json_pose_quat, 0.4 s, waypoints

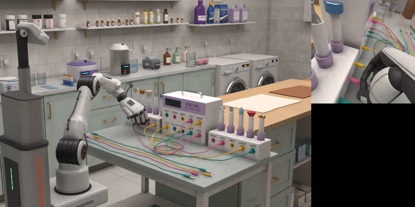R 719 221 44, 39 0 -92, -6 -100 -2, 0, tips 24 59 154, 27 74 156, 9 62 97, -14 57 87, -30 57 78. Base. Camera -1011 -1597 746, 69 69 -22, 70 -71 0
{"arm": {"position": [0.719, 0.221, 0.044], "rotation": [0.004, -0.979, 0.033, -0.200], "gripper": 0.000, "thumb": [0.024, 0.059, 0.154], "index": [0.027, 0.074, 0.156], "middle": [0.009, 0.062, 0.097], "ring": [-0.014, 0.057, 0.087], "little": [-0.030, 0.057, 0.078]}, "base": [0.000, 0.000, 0.000]}

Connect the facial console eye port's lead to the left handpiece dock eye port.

{"arm": {"position": [0.733, 0.220, 0.044], "rotation": [0.004, -0.979, 0.031, -0.202], "thumb": [0.025, 0.062, 0.153], "index": [0.028, 0.069, 0.154], "middle": [0.009, 0.063, 0.095], "ring": [-0.015, 0.059, 0.085], "little": [-0.030, 0.057, 0.076]}, "base": [0.000, 0.000, -0.001]}
